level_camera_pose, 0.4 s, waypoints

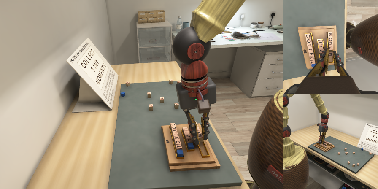R 159 389 387, 20 98 0, 98 -20 1, 15. Camera 472, -2 53 85, 100 5 0
R540597347520598500598480501015

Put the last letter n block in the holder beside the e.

R540600347513599500599487501000
